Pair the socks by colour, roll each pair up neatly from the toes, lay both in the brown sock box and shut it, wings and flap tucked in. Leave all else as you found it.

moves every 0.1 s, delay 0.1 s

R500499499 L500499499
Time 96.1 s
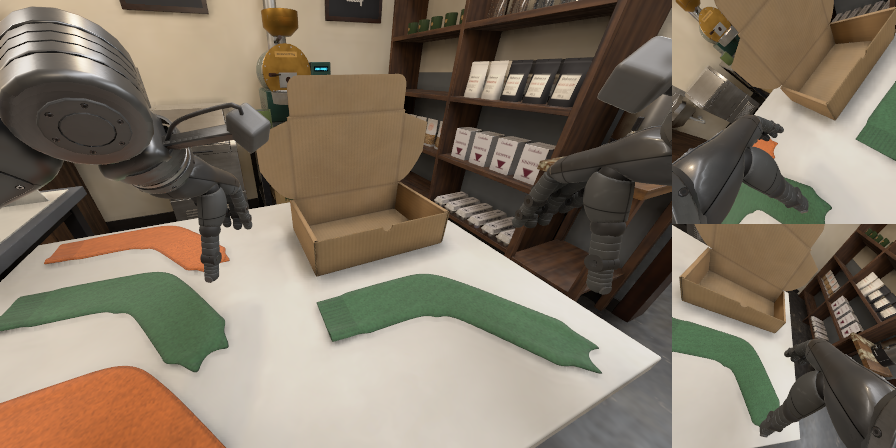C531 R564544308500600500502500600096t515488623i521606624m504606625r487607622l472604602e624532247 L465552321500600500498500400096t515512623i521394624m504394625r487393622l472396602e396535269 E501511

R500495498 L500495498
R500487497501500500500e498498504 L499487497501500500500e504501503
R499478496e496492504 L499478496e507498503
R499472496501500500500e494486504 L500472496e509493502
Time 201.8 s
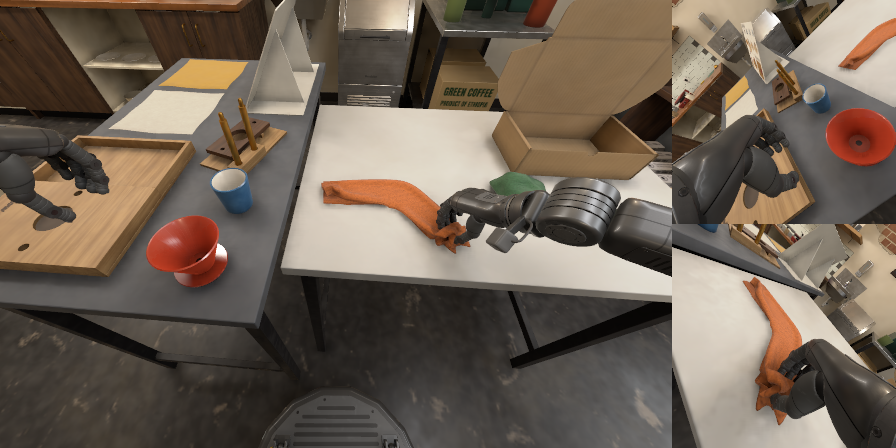C551 R562609331493599512452486586021t514525625i521561625m504561626r487561622l472565609e636553252 L412565311500600500479500402039t515480624i521426625m504427626r487426622l473424609e365549230 E500543

R500503503502500501500t501506500i500495500m500494500r500494500l500494500
R500503502502500502500t501506500i500494500m500494500r500494500l500494500
R500502502502500501500t500506500i500494500m500494500r500494500l500494500
Rt500507500i500494500m500493499r500494500l501494500
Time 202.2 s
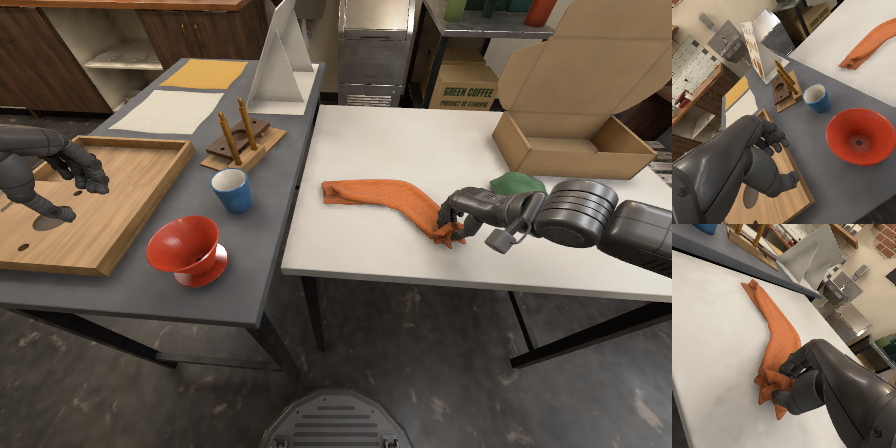C551 R562609332491598515452483586009t515531625i521555626m504554626r487554622l472557609e636554252 L412565311500600500479500402039t515480624i521426625m504427626r487426622l473424609e365549230 E500543

R500501501t500507500i500493499m500493499r500494500l501494500
Rt500506499i500493498l500494500
R501500500t501517495i499490497m501493497
R501499500t503530489i498485494m501490495
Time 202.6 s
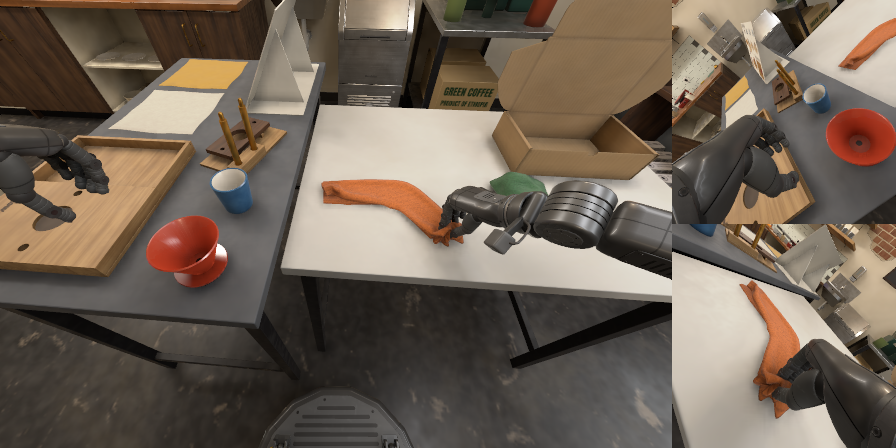C551 R562609333491598516452482586003t515532626i521550626m503550627r487548622l472550610e636554252 L412565311500600500479500402039t515480624i521426625m504427626r487426622l473424609e365549230 E500543

R501498500499500500500t504538482i498481491m502488493
R499494503494500497500
R497489506488501494500t505537483i500479491m500487493
R494484510483500490500m496487493
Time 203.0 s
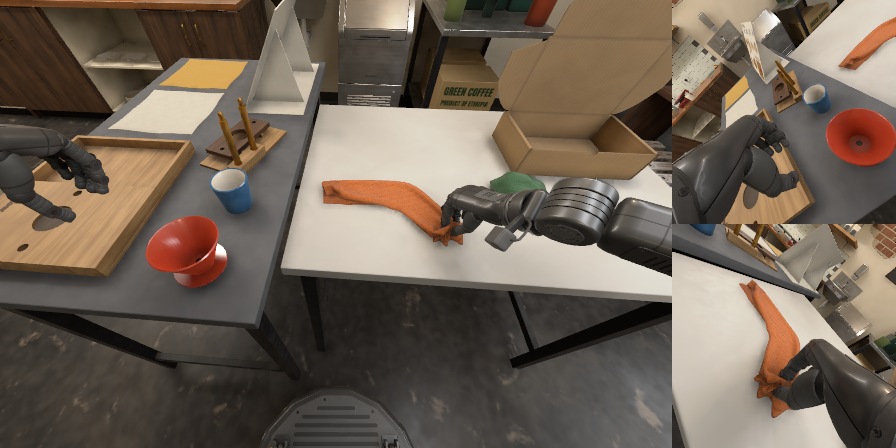C551 R561607333494599510452488587001t516535625i520551626m509551627r487547622l472548610e634552257 L412565311500600500479500402039t515480624i521426625m504427626r487426622l473424609e365549230 E500543

R492483514479500488500
R489485519477500487500e466478554
R488490522476500487500
R488498522477500487500
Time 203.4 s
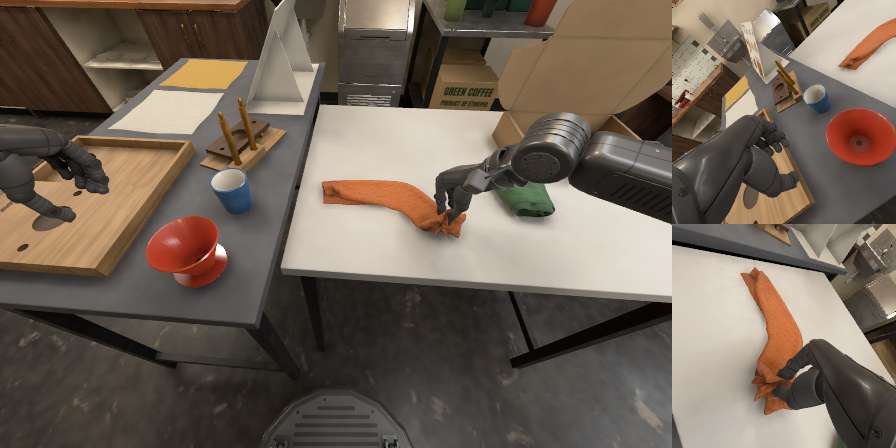C551 R559602338510598480453522586001t516534625i522550625m509550627r487547622l472548610e621545277 L412566311500600500479500402039t515480624i521426625m504427626r487426622l473424609e365549229 E500543

R488506521477500487500
R489513520477500487500
R491515517478500488500t503536483i497481491l500501500
R495510510487500492500t501527488i498489495m496494495r500505500l499505500
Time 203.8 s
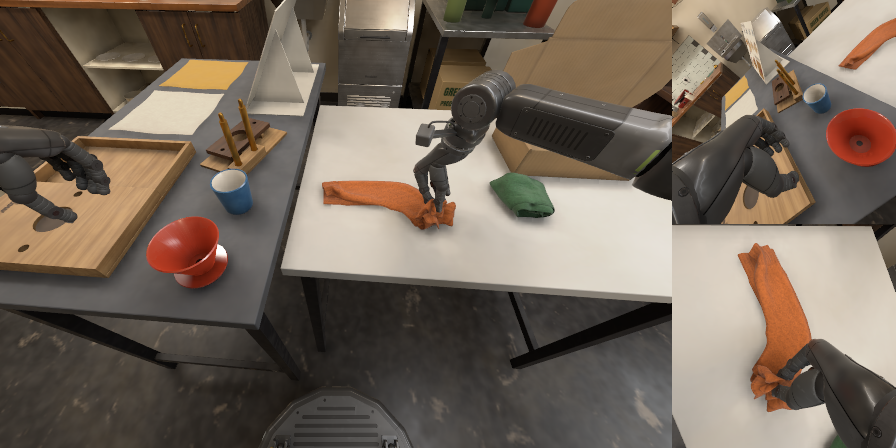C551 R554605346527582450460557572001t516534626i522550625m509550627r487547622l472548610e600545295 L412566311500600500479500402039t515480624i521426625m504427626r487426622l473424609e365549229 E500543

R498502504495500497500t500508496i499505500m496506498r500510500l499514501
R501497501t499493499i500515500m497511498r499518500l500522501
R501497500t499490499i499516499m499514499r500514500l501516500
R500497501t499488501i500515499m499515500r501510500l501507499
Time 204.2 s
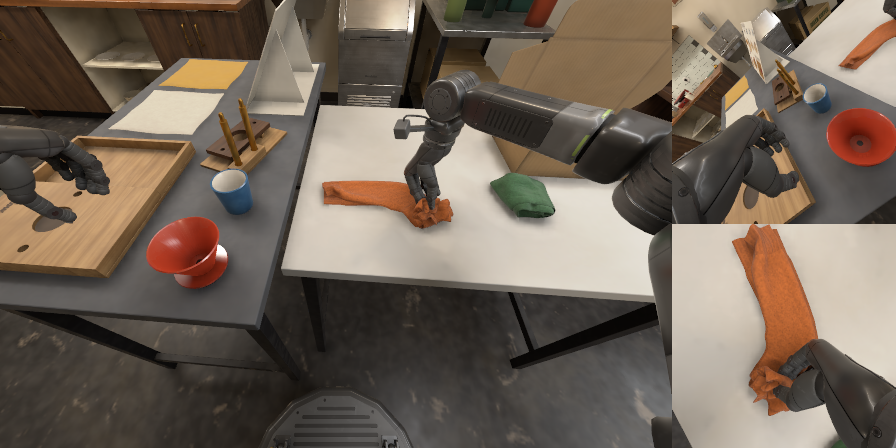C551 R553606347531576443463564567010t516533624i521559626m505558625r487560622l471566611e595545297 L412566311500600500479500402039t515480624i521426625m504427626r487426622l473424609e365549229 E500543

R500497502t500494500i500506499m499508500r501505500l501502499
R500497502t500499500i500501500
R499495503502500501500t500499500i500501500m500501500r500504500l500503500
R497490507506500503500t500496500i500504500m500504500r500505500l500505500
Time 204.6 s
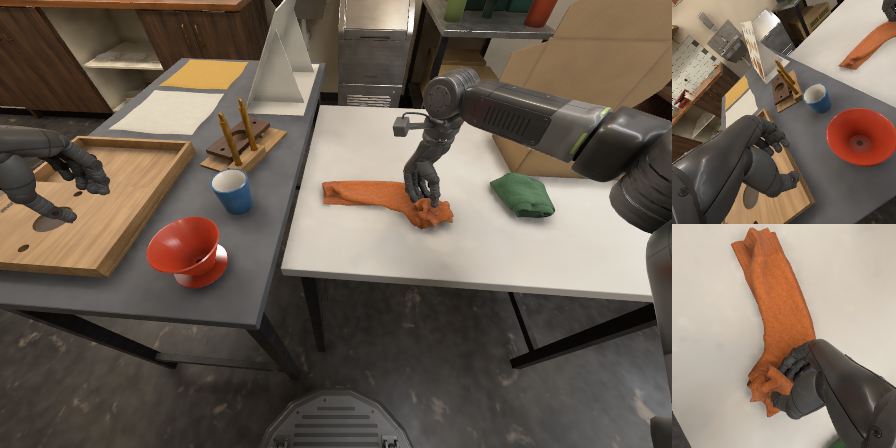C551 R553605348531577444463564567028t515525624i521568625m504569625r488568622l472570610e595545298 L412566311500600500479500402039t515480624i521426625m504427626r487426622l473424609e365549229 E500543

R495485510511500506500i500503500m500503500
R498481506516500508500t500492500i500508500m500508500r500508500l500508500e522491487
R502478498519500510500t500493500m500507500r500507500l500507500e535489477
R507478490521500512500
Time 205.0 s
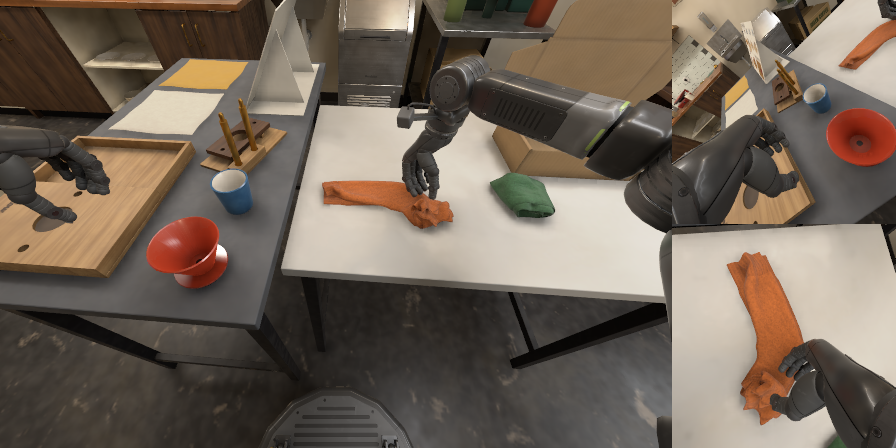C551 R551599352524587458458549577040t515519624i521575625m504575625r488575622l472577610e603541292 L412566311500600500479500402039t515480624i521426625m504427626r487426622l473424609e365549229 E500543

R510482483523500513500
R513494478523500513500
R516503476523500513500
R517511474523500513500
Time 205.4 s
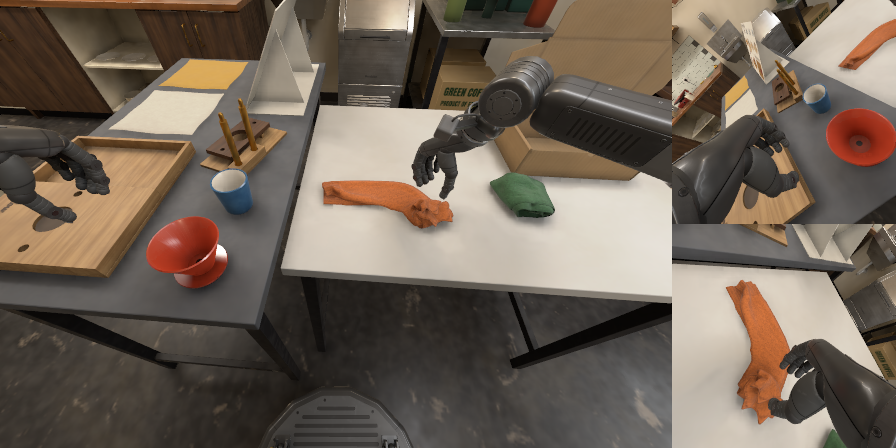C551 R554595347507599488452514587047t515516624i521578625m504578625r488579622l472581610e623545275 L412566311500600500479500402039t515480624i521426625m504427626r487426622l473424609e365549229 E500543

R516513474521500512500
R510509481513499508500
R504503492505499504500
hold
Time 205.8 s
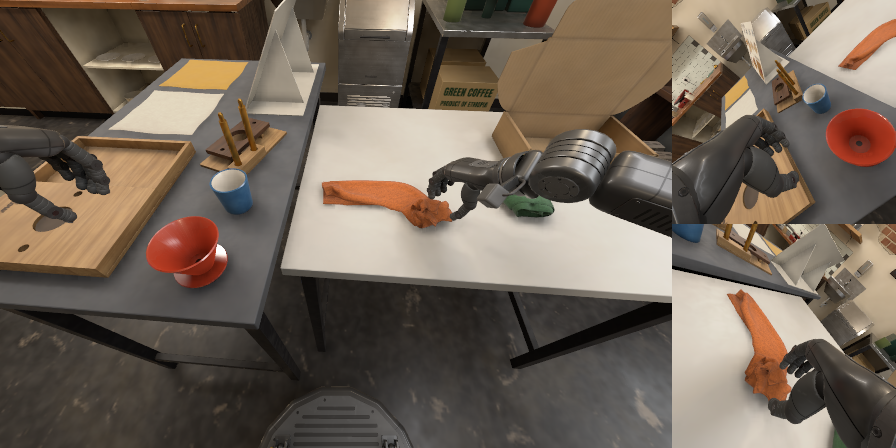C551 R559599340493599513452486587048t515516624i521578625m504578625r488579622l472581610e632550260 L412566311500600500479500402039t515480624i521426625m504427626r487426622l473424609e364549230 E500543

R499500501
hold
R499506501500503500500
R498518506500508500500
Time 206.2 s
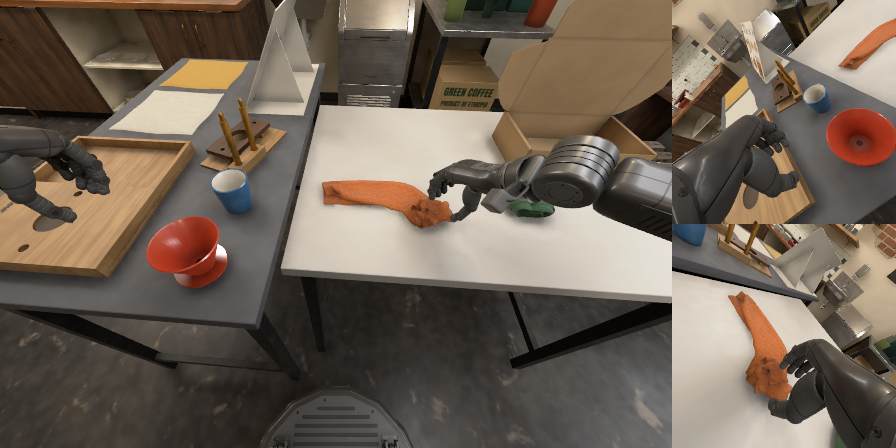C551 R559599340493599512452486587048t515516624i521578625m504578625r488579622l472581610e632550260 L412566311500600500479500402039t515480624i521426625m504427626r487426622l473424609e365549229 E500543

R497526507500509500500
R498524506500506500500
R499516503501502500500t500505500i500496500m500496500r500495500l500497500
R499507502502500501500
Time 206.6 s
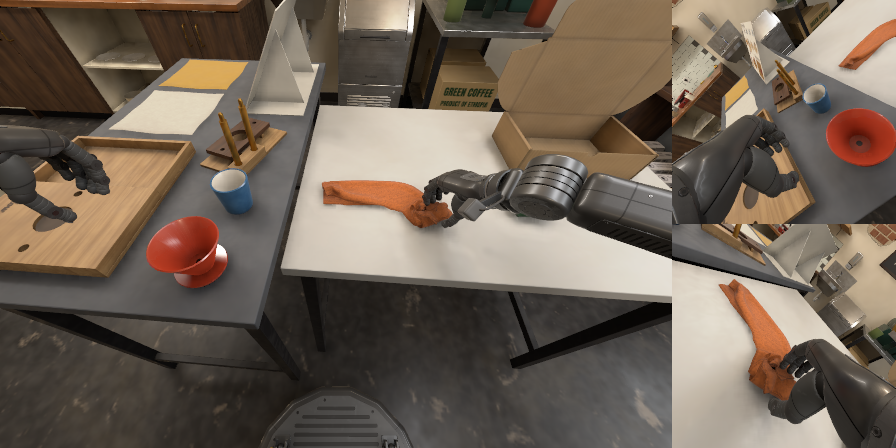C551 R558608342494599513461486591047t515516624i521578625m504578625r488579622l472581610e631554263 L412566311500600500479500402039t515480624i521426625m504427626r487426622l473424609e365549229 E500543

R500501501503500501500t500505500m500496500r500494500l500497500
R500499501504500502500t500504500i500496500m500496500r500494500l500497500
R500499501504500502500t500503500m500496500r500494500l500497500
R500500501504500502500t500503500i500496500m500496500r500494500l500497500
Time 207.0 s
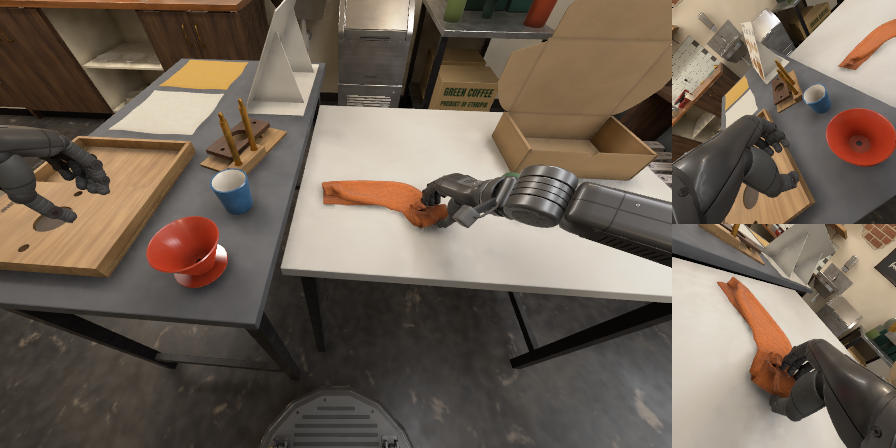C551 R557609343492598518461481590037t515521624i521573625m504573625r488571622l472576610e631555262 L412566311500600500479500402039t515480624i521426625m504427626r487426622l473424609e365549229 E500543

R499500501504500501500t500503500i500497500m500496500r500494500l500497500
R499500502504500501500t500504500i500497500m500496500r500494500l500496500
R499500502503500502500i500497500m500496500r500494500l500496500
R500500502503500502500t500504500i500497500m500496500r500494499l500496500
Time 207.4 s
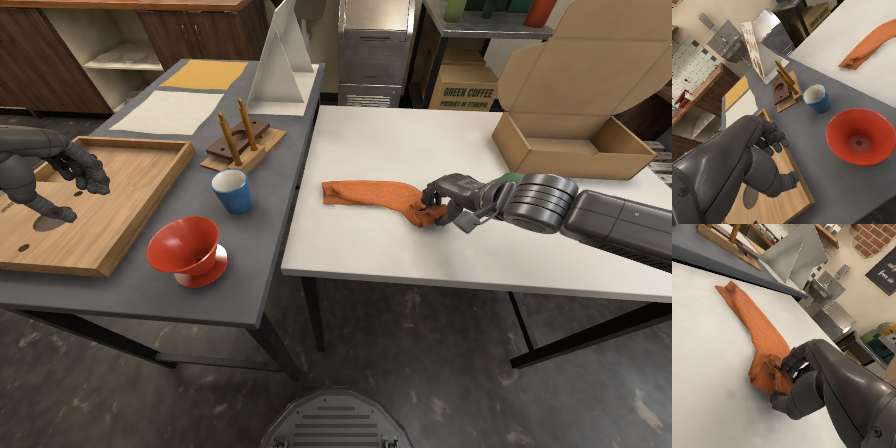C551 R557609344490597523461475589029t515525624i521569625m504568625r488564622l472572610e631556262 L412566311500600500479500402039t515480624i521426625m504427626r487426622l473424609e365549229 E500543

R500500502504500502500t500504500i500497500m500496500r500494499l500495500
R500500502504500501500t500504500i500497500m500496500r500494500l500494500
R500500502504500502500t500504500i500497500m500496500l500494500
R500500502504500502500t500504500i500497500m500496500r500495500l500494500
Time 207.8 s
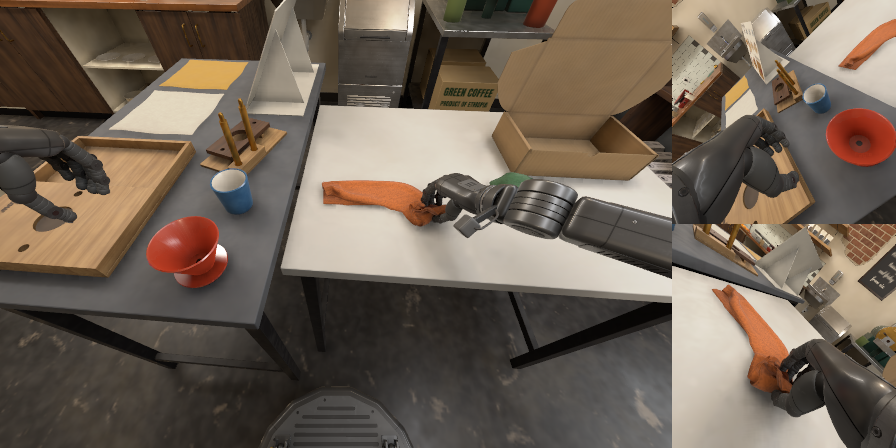C551 R557609345488595528462470587020t515529624i521565625m504563625r488556622l472565610e632558261 L412566311500600500479500402039t515480624i521426625m504427626r487426622l473424609e365549229 E500543

Rt500504500i500497500m500496500r500494500l500494500
R500499500t500504500i500497500m500495500r500494500l500494500
R500497500t500504500i500496500m500495500r500494500l501493499
R500496500t500505500m500495500l501493499e500496501
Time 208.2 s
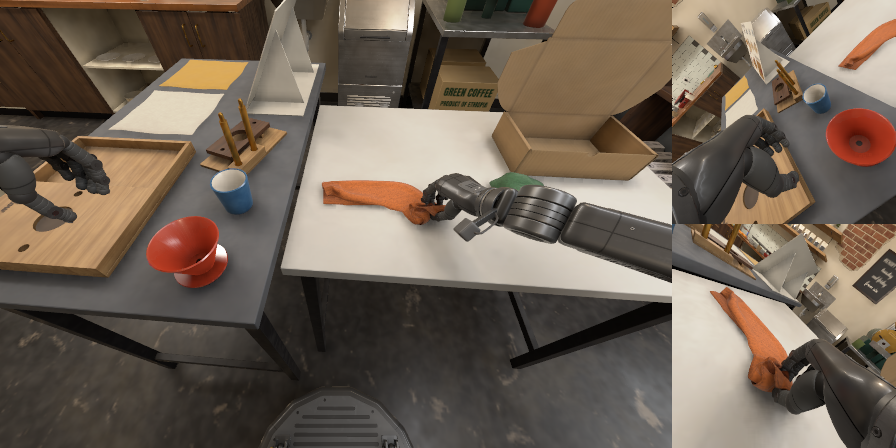C551 R556609346487594530462467587013t515532625i521562625m504559625r487550622l472558610e632558260 L412566311500600500479500402039t515480624i521426625m504427626r487426622l473424609e365549229 E500543

R500492502497500498500t500506500i500496500m500495500l500494500e498490506
R498484505491499496500t500506499i500496500m500494499l500495500
R495476510485497493500t500508499i500495500m500493499l500496500
R490473515480495490500t500504499i500494500m501493499
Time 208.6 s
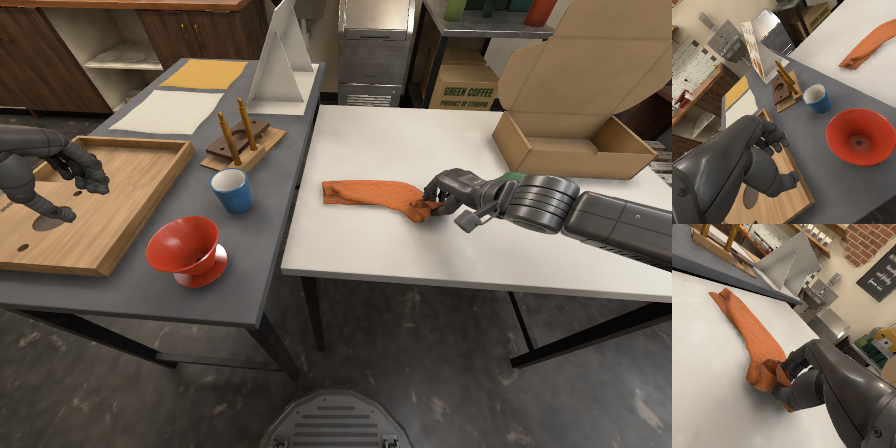C551 R556605347490597522461476589008t515534625i521559626m503555626r487547622l472551609e629552265 L412565311500600500480500402039t515480624i521426625m504427626r487426622l473424609e365549229 E500543

R486477519478494489500i500493499m501493499
R483483521477494489500i500492499m501497498
R483494522477495488500i500492499
R482504522478495488500i500493499
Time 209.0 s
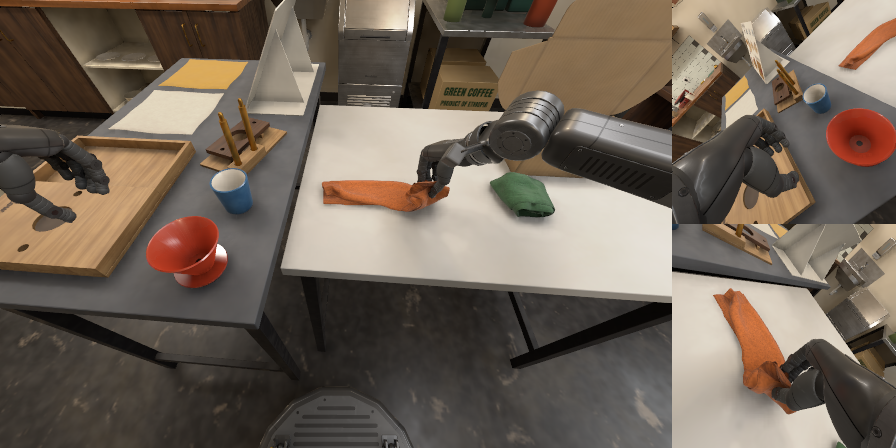C551 R551597354505600491453510587008t515531626i521555626m504553626r487547622l472549609e614543284 L412566311500600500479500402039t515480624i521426625m504427626r487426622l473424609e365549229 E500543

R484514520480495488500t500508498
R487520516482496489500t501520494i499491496m500494498
R492517510488497492500t501518495i499495498m500496498r500502500l500502500
R497507505495499496500t500508497i499505500m500504499r499510501l499509501
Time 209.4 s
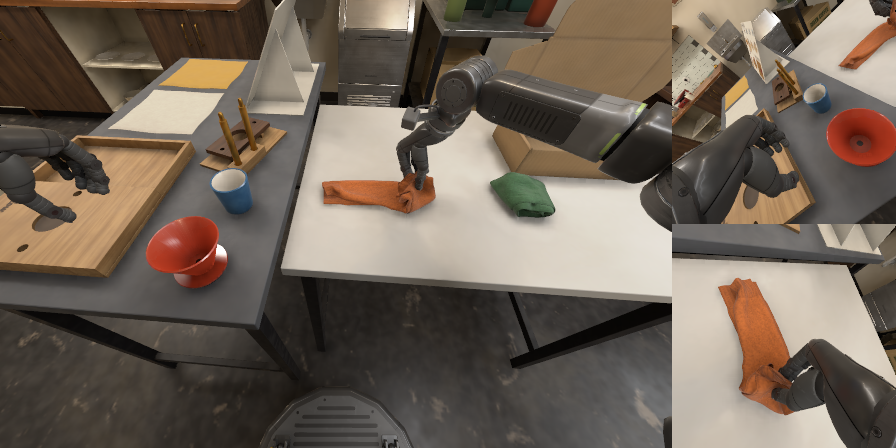C551 R545603360522591465451541577006t515532626i522552626m504553626r487547622l472549609e594544298 L412566311500600500479500402039t515480624i521426625m504427626r487426622l473424609e365549229 E500543

R501500501499500499500t500497499i499512500m500513500r500515500l499516501
R502498500t500492499i499513499m500514500r500516500l500517500
R501498500t500490499i500512498m500512499r501509499l501510499
R500498501t500494499i500506499m500505499r500508499l501507499
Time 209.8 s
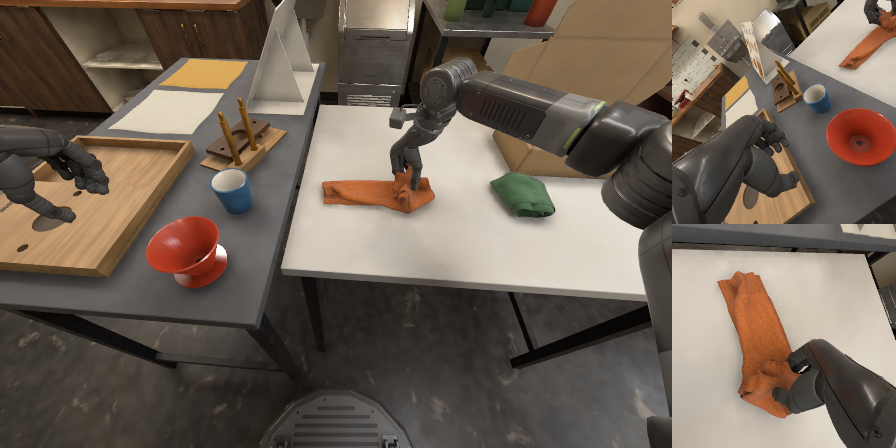C551 R545604361524590463452544575022t515528625i521565626m504566626r487563622l472566610e592544299 L412565311500600500479500402039t515480624i521426625m504427626r487426622l473424609e365549229 E500543

R499491501504500503500t500499500i500501500m500500499r500503500l500503500e506493496
R500479501511501507500t500496500i500504500m500504500r500508500l500507500
R504475496517502510500t500495500i500506500m500506500r500508500l500507500
R510483488519503511500t500491500i500509500m500510500r500511500l500510500
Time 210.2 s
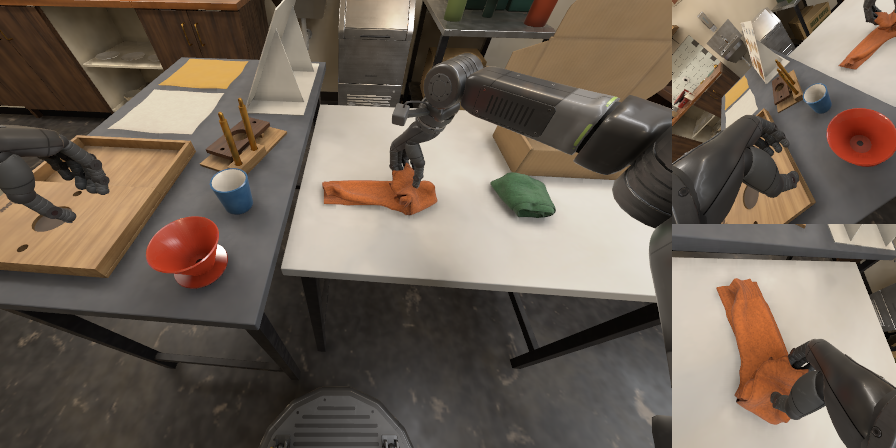C551 R545599362518594472450534580032t515523624i521570625m504570625r487570622l472572609e600541294 L412566311500600500479500402039t515480624i521426625m504427626r487426622l473424609e365549229 E500543

R516493480519504511500r500507500
R519498476519505511500i500504500
R519501473519505511500
R519502472519505511500
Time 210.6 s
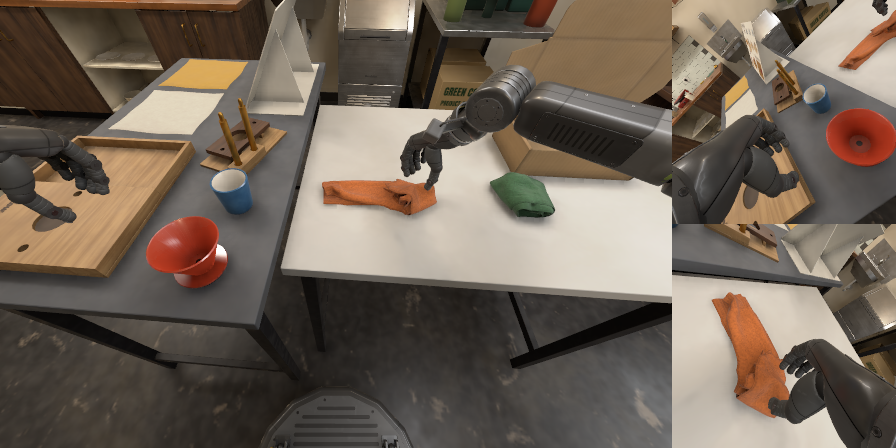C551 R550596356502600498452503588047t515516624i521578625m504579625r487579622l472580609e620545278 L412566311500600500479500402039t515480624i521426625m504427626r487426622l473424609e365549229 E500543

R515502477515503509500
R508500488
hold
R499500500
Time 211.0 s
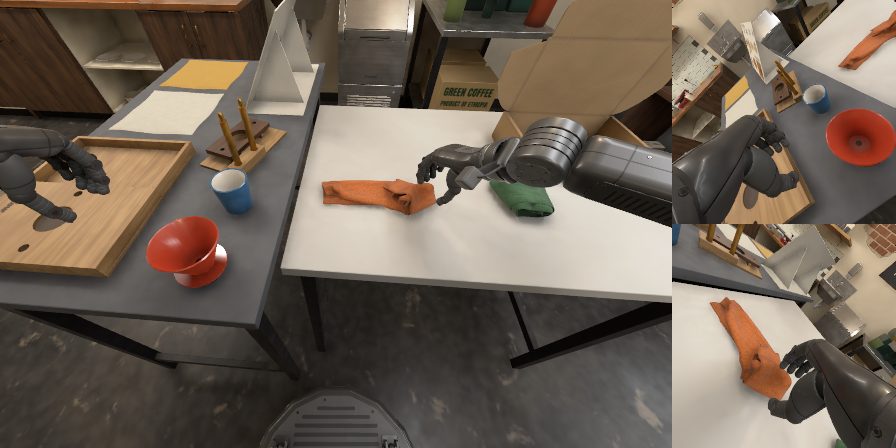C551 R554597349493599515456483588048t515516624i521578625m504579625r487579622l472581609e627548268 L412566311500600500479500402039t515480624i521426625m504427626r487426622l473424609e365549230 E500543

hold
R500502500
R500513505
R499526510500499500500e495507509
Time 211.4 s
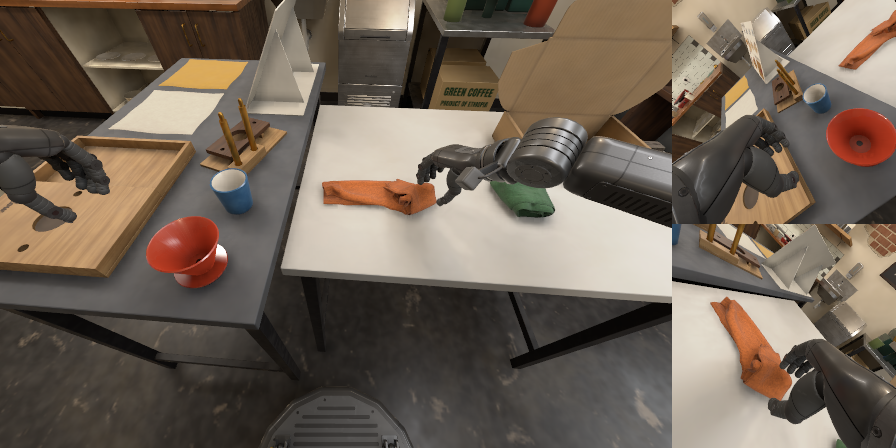C551 R554598350493599515456484588048t515516624i521578625m504579625r487579622l472581609e627549269 L412566311500600500479500402039t515480624i521426625m504427626r487426622l473424609e365549229 E500543

R498530509e494508509
R498524506501499501500t500504500i500497500m500498500r500497500l500497500
R499513503502499501500t500506500i500495500m500496500r500495500l500495500
R500506501503500502500r500495500
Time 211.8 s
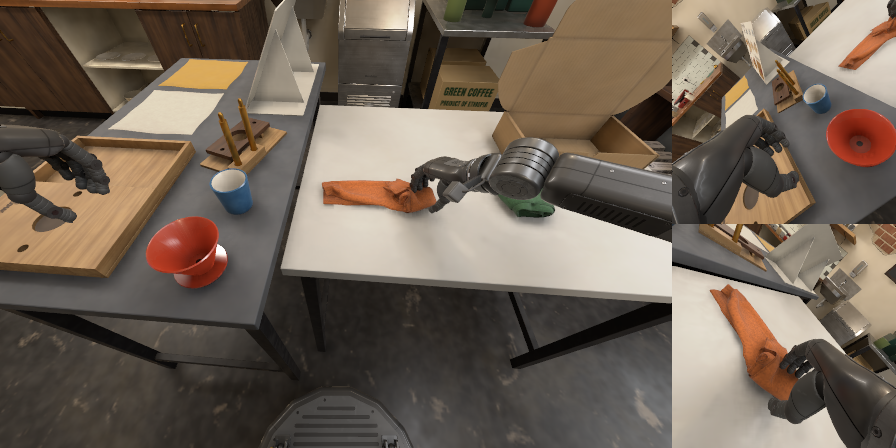C551 R553609353492599515455483587045t515517624i521577625m504578625r487577622l472579609e625553272 L412566311500600500479500402039t515480624i521426625m504427626r487426622l473424609e365549229 E500543

R500499501504500502500t500504500i500495500m500496500r500495500l500495500
R500500500504500502500t500503500i500496500m500496500r500495500l500495500
R500499501504500502500t500503500i500496500m500496500r500495500l500495500
R500500501504500502500t500503500i500495500m500496500r500495500l500495500
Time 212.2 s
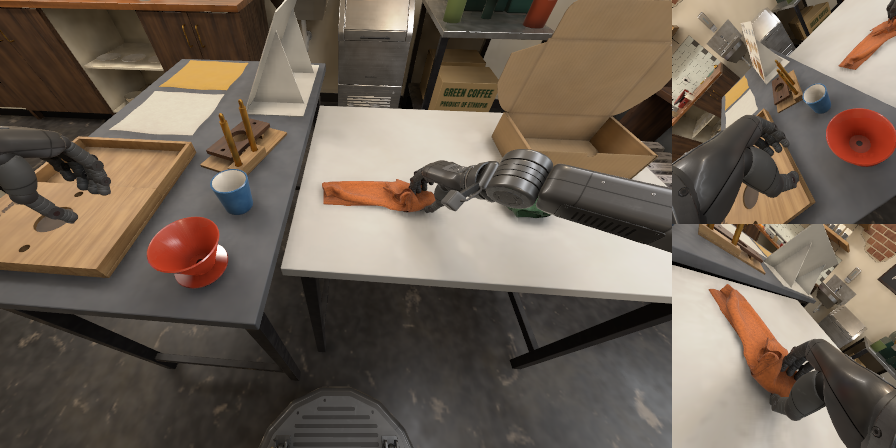C551 R553609354489597520455477586035t515522624i521572625m504573625r487571622l472572609e626554271 L412566311500600500479500402039t515480624i521426625m504427626r487426622l473424609e365549229 E500543

R499500501504500502500t500503500m500496500r500495500l500495500
R499500501504500502500t500503500i500495500m500496500r500495500l500495500
R500500501504500502500t500504500i500495500m500496500r500495500l500495500
R500500501504500502500i500495500m500496500r500495500l500494500
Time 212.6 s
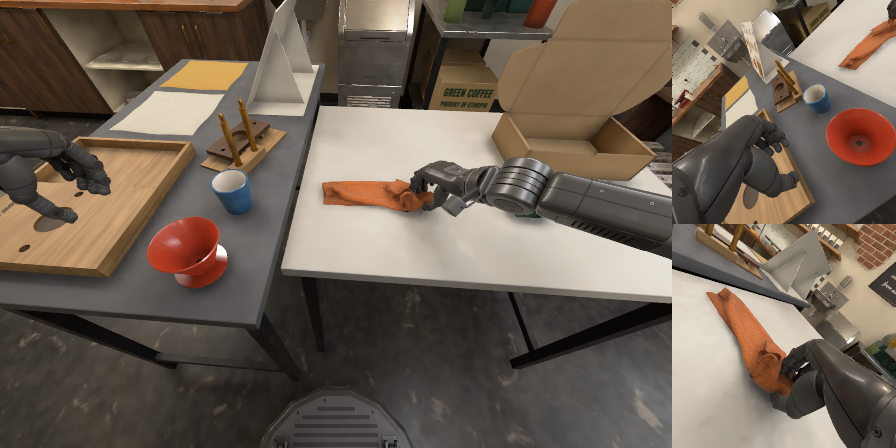C551 R552609355487596525456471585027t515526624i521567625m504568625r487565622l472566609e627556270 L412566311500600500479500402039t515480624i521426625m504427626r487426622l473424609e365549229 E500543

R500500501504500502500t500504500i500495500m500496500r500495500l500494500
R500500501504500503500t500504500i500494500m500496501r500495500l501494500
R500500501505500503500t500504500i500494500m500496501r500495500l501494500
R500500501504500502500t500504500i500494500m500495500r500495500l500494500
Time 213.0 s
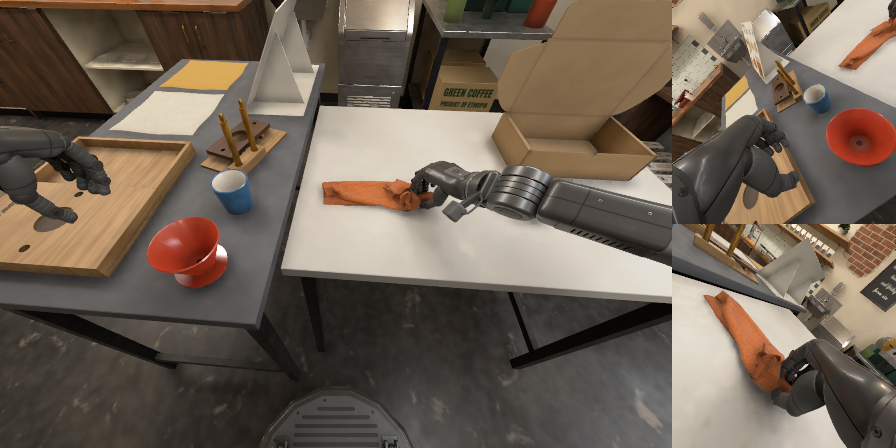C551 R552609356483594531457465583018t516530624i521562626m504563625r487559622l472559609e628558268 L412566311500600500479500402039t515480624i521426625m504427626r487426622l473424609e365549229 E500543

R499499501503500501500t499504500i500493500m500494500r500494500l500495500
R500498501t499505500i500493499m500494499r500494500l500494500
R500497500500500500500t499505500i500492499m500495500r500494500l500494500
R500495500498498499500t500506500i500492499m500494500r500494500
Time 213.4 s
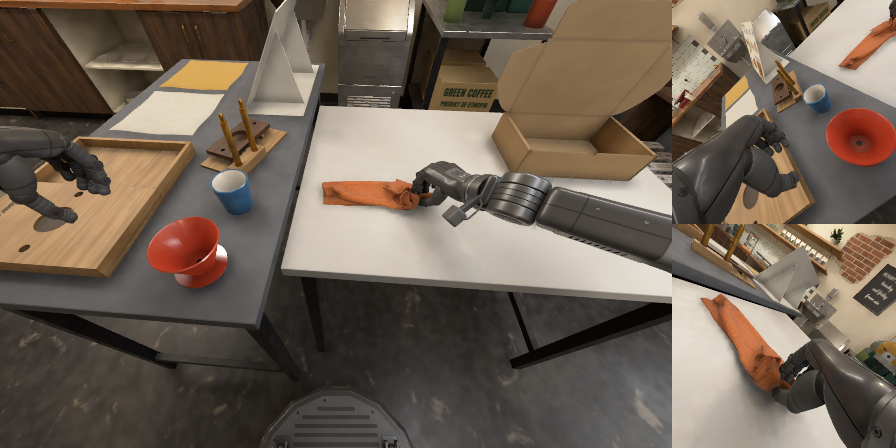C551 R552609356482592534457462582008t515533625i521556626m504557625r487552622l472552610e628559268 L412566311500600500479500402039t515480624i521426625m504427626r487426622l473424609e365549229 E500543

R498490501495493497500t500507500i500493499
R497485504492488494500t500508499i500493498m500494499
R495481506491485492500t500504499m500493499
R493479506490483492500t500506498i499496498m500495499e485478520
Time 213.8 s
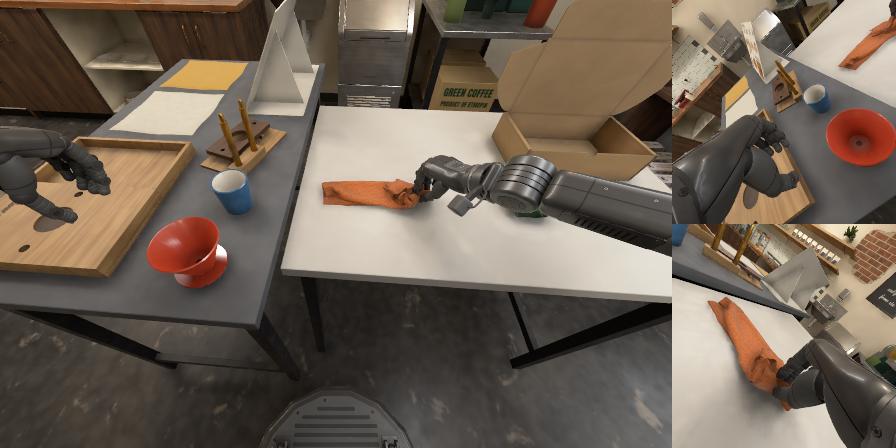C551 R551605357484596525446471579004t515534626i522552626m503553626r487547622l472549609e625549272 L412566311500600500479500402039t515480624i521426625m504427626r487426622l473424609e365549229 E500543

R489479506489482491500t501521493i498490496m501496497e481488524
R483481507488480489500t503533487i497484493m501494495e473491531
R479483509489478487500t504540482i497479491m501492495e465490536
R476486509490477487500m501491495e459488536
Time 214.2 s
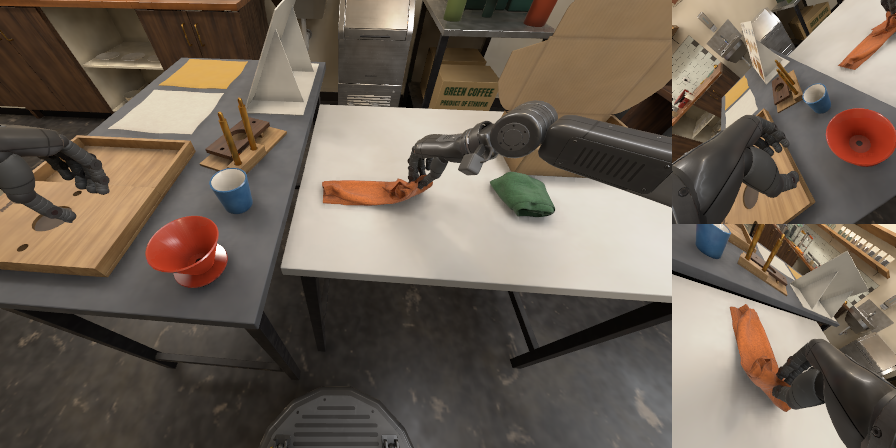C551 R546597359495600506424492565001t516536625i524552626m503552625r487547622l472549609e614544284 L412565311500600500480500402039t515480624i521426625m504427626r487426622l473424609e365549229 E500543

R475492507491477486500e455492535
R475498505492478484500t504538482i496479490m502490495e451493533
R476505504493479484500e449497530
R476508503494478484500e447497526
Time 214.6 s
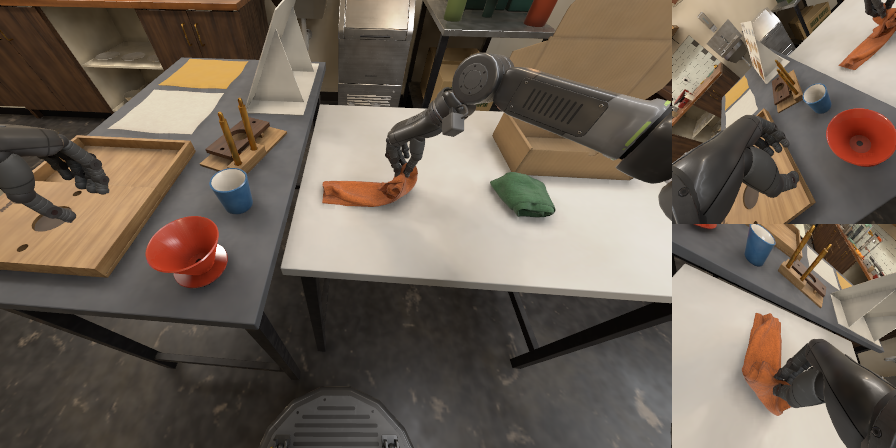C551 R535595362518598494408519534001t515536625i521553626m504552625r487547622l472549609e595541297 L412565311500600500479500402039t515480624i521426625m504427626r487426622l473424609e365549229 E500543

R478513501495478483500t504538482
R480517500497479483500
R484518499498481485500t504536483i498478490m500490495r500501500l500501500
R491511499499488491500t502523491i499490496m500498498r500507500l500505500
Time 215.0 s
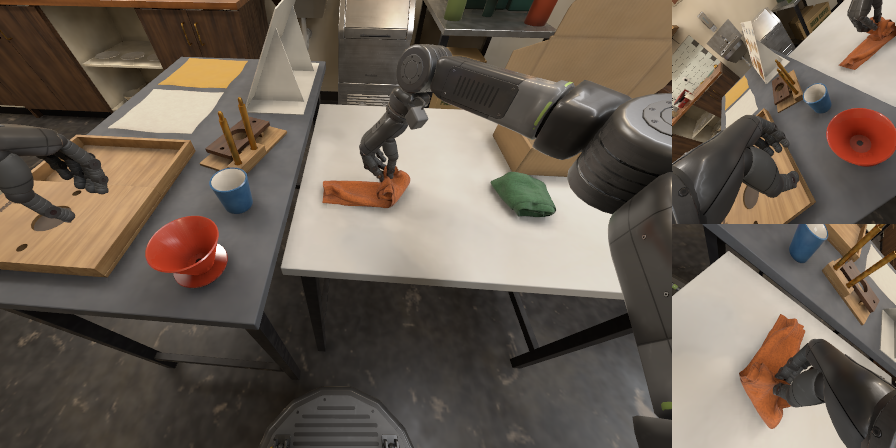C551 R528601363539592497408539508001t515537626i521553626m504552625r487547622l472549609e576542304 L412565311500600500480500402039t515480624i521426625m504427626r487426622l473424609e365549229 E500543

R497503499t500501498i500505499m500510500r500513501l498514501
R501498499t500488499i500514499m500514500r499522502l500519500
R500498499t500486499i500515499m500513499r500516500
Rt500485499i500513498m500510499
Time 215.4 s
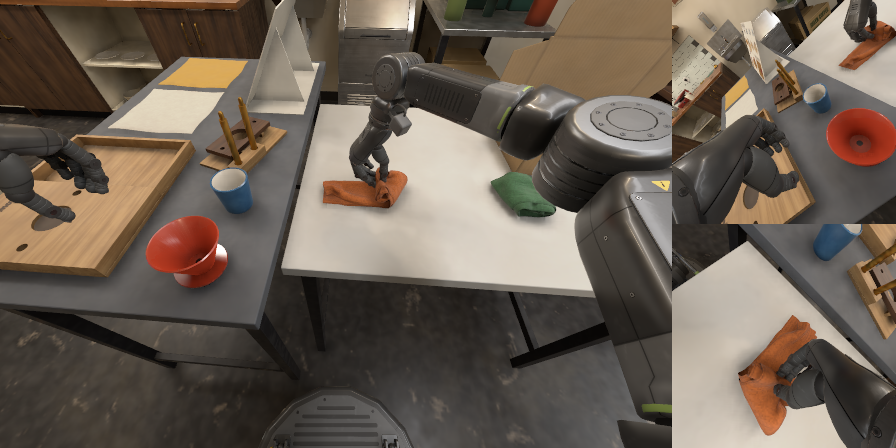C551 R527602363544590499410544501020t515529624i521565626m504565625r487567623l472566610e573542305 L412565311500600500479500402039t515480624i521426625m504427626r487426622l473424609e365549229 E500543

R499494499500501503500t500499500i500500499m501500500r501498498l501500499
R499481499501501512500t500498500i500501500m500502501r500502499l500504500
R504473498501501521500t500495501i500506501m500507501r500507500l500510500
R517478497501502525500t500487500i500513500m500514500r500514500l500514500e545505487
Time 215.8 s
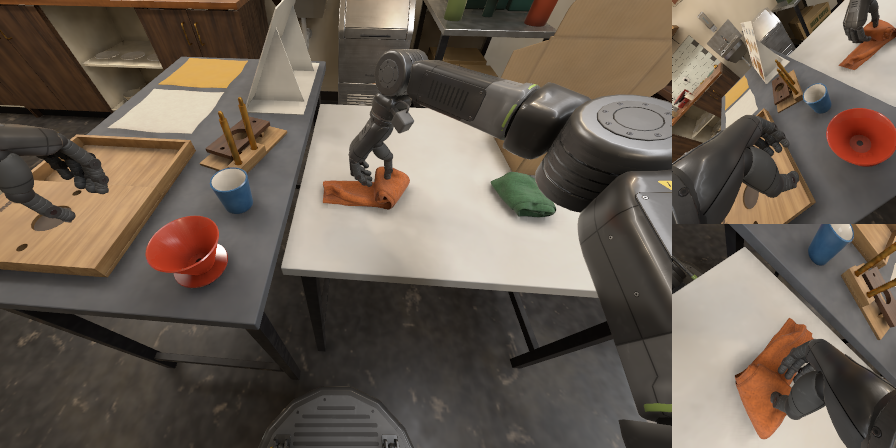C551 R526598363534594500406534502028t515525624i521568625m504568625r487568622l472570609e580542303 L412565311500600500479500402039t515480624i521426625m504427626r487426622l473424609e365549229 E500543

R528489495501504525500t500488500i500512500m500513500r500512500l500513500
R535496495502505525500r500508500
R536499494502506525500t500496500
R537500494502506525500
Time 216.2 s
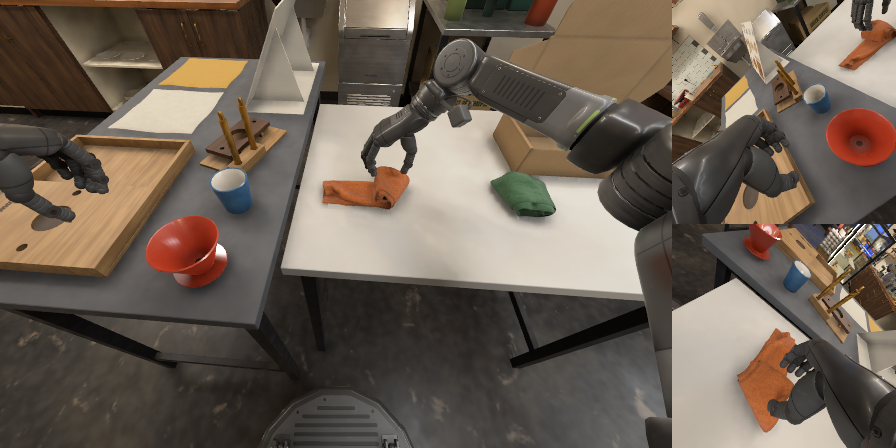C551 R535594361500600501400500507054t515513624i521581625m504582625r487582622l472585609e601550294 L412565311500600500479500402039t515480624i521426625m504427626r487426622l473424609e365549229 E500543

R533499494501505522500
R521499497501503513500
hold
hold
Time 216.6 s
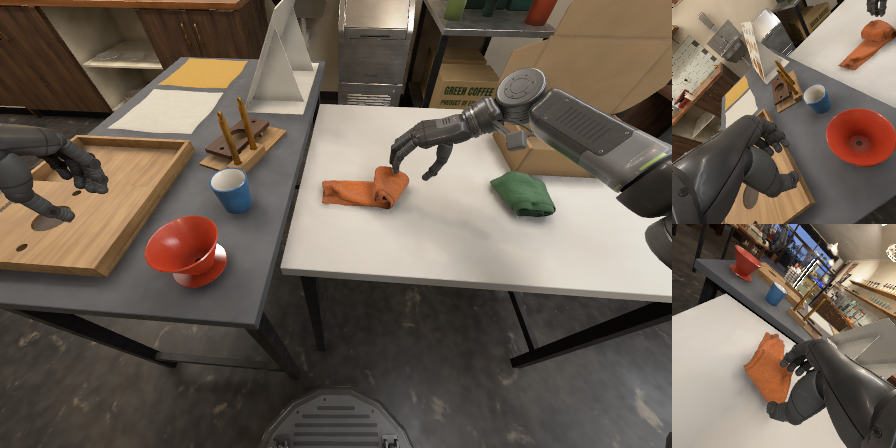C551 R544594360475597504404475513056t515511624i521582625m504582625r487583622l472585609e610556288 L412565311500600500479500402039t515480624i521426625m504427626r487426622l473424609e364549229 E500543

hold
hold
R493510497500502500500e501501498
R485520495500505500500e502505498
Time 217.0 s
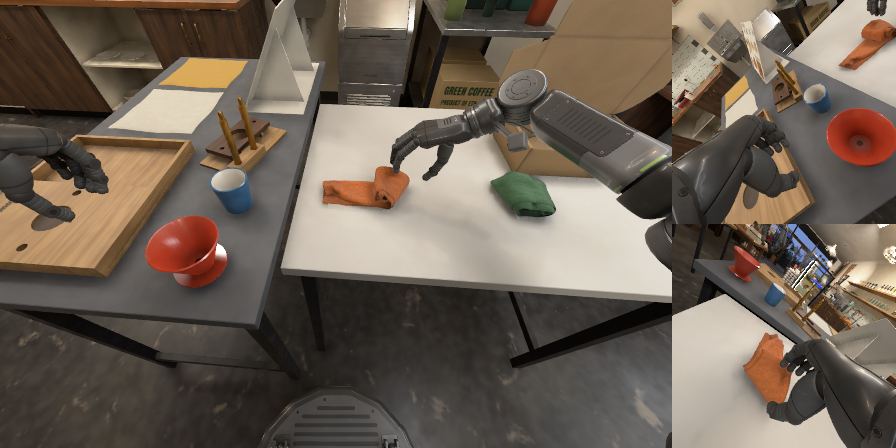C551 R544595360475597504404475514056t515511624i521582625m504582625r487583622l472585609e610557288 L412565311500600500479500402039t515480624i521426625m504427626r487426622l473424609e365549229 E500543

R483526494500506500500e502509498
R486523496500505500500e500510499
R490520497e498509500
R494517499t500504500i500497500m500497500r500497500l500498500e497508501
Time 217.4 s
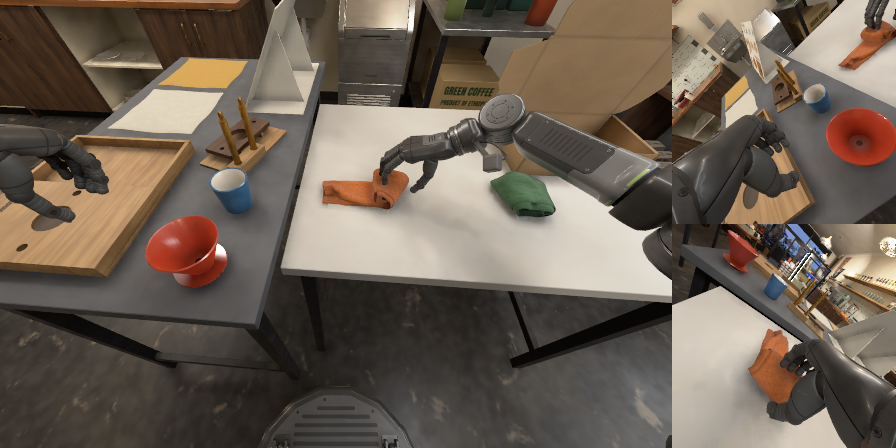C551 R538604359476597505405476520056t515511624i521582625m504582625r487583622l472585609e610560287 L412565311500600500479500402039t515480624i521426625m504427626r487426622l473424609e365549229 E500543

R497511499501500502500t500506500i500495500m500495500r500495500l500496500
R498503500501500503500t500506500i500495500m500495500r500495500l500496500
R499499500501500503500t500505500i500495500m500495500r500495500l500496500
R499500500500500503500t500504500i500495500m500495500r500494500l500496500
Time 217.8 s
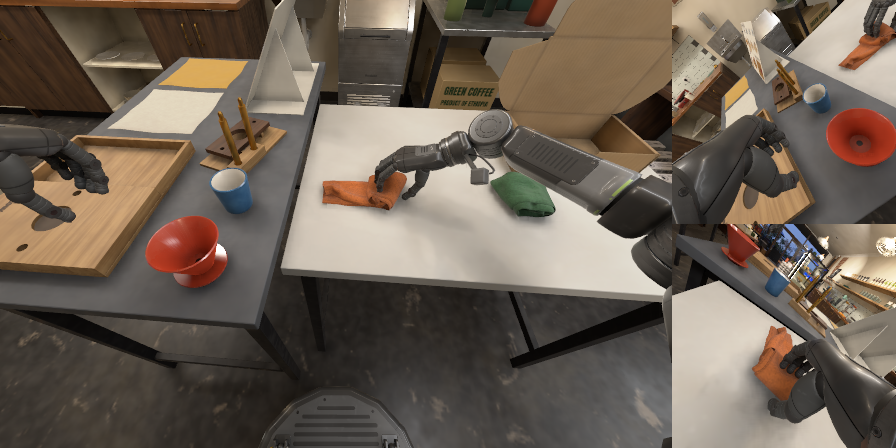C551 R536608359473596506406473520046t515517624i521578625m504578625r487578622l472581609e610562287 L412565311500600500479500402039t515480624i521426625m504427626r487426622l473424609e365549229 E500543

R499501499500500503500t500504500i500495500m500495500r500494500l500496500
R498500499501500503500t500504500i500495500m500495500r500494500l500496500
R499500500501500503500t500504500i500495500m500495500r500494500l500496500
R499500500501500503500t500504500i500495500m500495500r500494500l500496500
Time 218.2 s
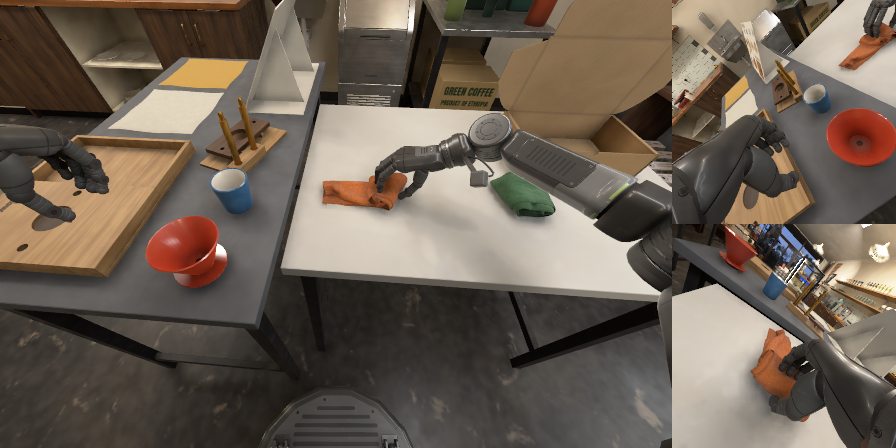C551 R535608359469595507407468520037t515521624i521572625m504572625r487571622l472576609e610564287 L412565311500600500479500402039t515480624i521426625m504427626r487426622l473424609e365549229 E500543

R499501500t500504500i500495500m500495500r500494500l500496500
R498500499501500502500t500504500i500495500m500494500r500494499l500495500
R498500499501500503500t500505500i500495500m500494500r500494499l500495500
R499501500500500503500t500505500i500494500m500494500r500494500l500495500
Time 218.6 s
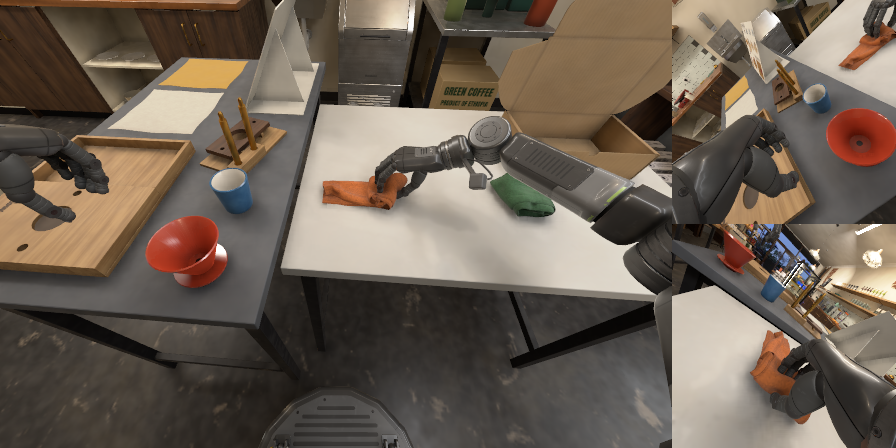C551 R534608360466594508408465519028t515524625i521567626m504567626r487564622l472571609e610566287 L412565311500600500479500402039t515480624i521426625m504427626r487426622l473424609e365549229 E500543

R499501500500500503500t500506500i500494500m500494500r500495500l500494500
R499501500501500503500t500506499i500494499m500493499r500495500l500494500
R499500499t500507499i500493499m500493499r500494500l501494500
R500499499t500502499i500493499m500493499r500494500l501494500
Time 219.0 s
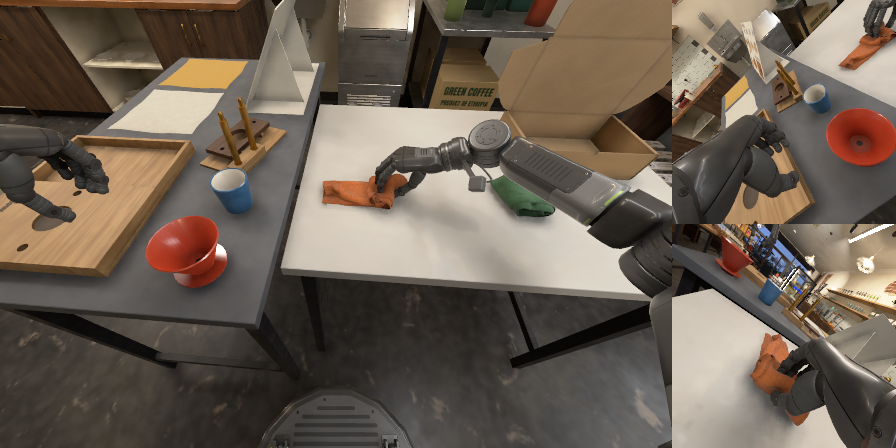C551 R533608360462592509410461519020t515527625i521563626m504562626r487558622l472563609e610568286 L412565311500600500479500402039t515480624i521426625m504427626r487426622l473424609e365549229 E500543

R500497499499500499500m500493499r500494500l500494500
R499494499499500496500i500494500m500493499r500493499l500494500
R494483500498499489500i500494500m500493499r501493499l500494500
R488472501496498483500i500493500m500493499r501494499l500494500e484461518
